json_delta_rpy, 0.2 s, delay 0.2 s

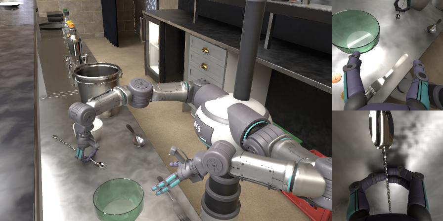R 466 -121 857, 1 1 -100, 88 48 1, 0, tips 0 -7 83, 8 4 84, -8 4 84. L 304 144 948, 48 -60 -64, -73 -68 9, 83, tips 0 50 96, 8 -49 97, -8 -49 97. Camera 522 643 1421, -35 -81 -46, -92 39 1

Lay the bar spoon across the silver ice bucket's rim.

{"right": {"position": {"x": 0.1, "y": 0.1, "z": 2.0}, "thumb": {"thumb_x": 0.0, "thumb_y": 1.0, "thumb_z": 0.3}, "index": {"index_x": 0.0, "index_y": -1.4, "index_z": -0.5}, "middle": {"middle_x": 0.0, "middle_y": -1.4, "middle_z": -0.5}}, "left": {"position": {"x": -0.2, "y": 0.2, "z": 1.4}}}
